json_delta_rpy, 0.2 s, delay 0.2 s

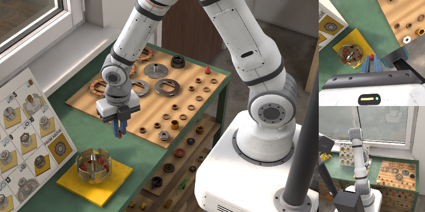R 438 126 140, 0 -1 -100, -50 -86 1, 11. Base. Camera -191 1011 1192, 37 -65 -66, -86 -51 2

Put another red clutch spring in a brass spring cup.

{"arm": {"position": {"x": 1.9, "y": 36.3, "z": -11.8}, "grip": 0.06}}
